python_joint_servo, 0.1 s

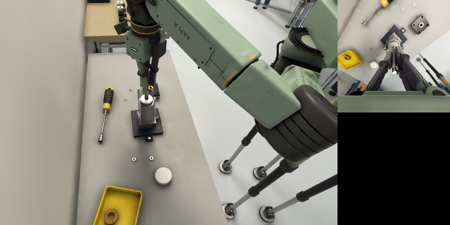R joints -71 109 69 105 66 104 -14, 651 106 205, 0 0 -100, -45 -89 0, 9. Torso joints 601. Base. Camera 575 513 584, 1 -63 -78, -99 -11 8
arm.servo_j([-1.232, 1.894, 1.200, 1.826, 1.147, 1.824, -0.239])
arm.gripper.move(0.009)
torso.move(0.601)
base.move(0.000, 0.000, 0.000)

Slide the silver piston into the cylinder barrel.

arm.servo_j([-1.233, 1.889, 1.205, 1.833, 1.151, 1.819, -0.240])
arm.gripper.move(0.007)
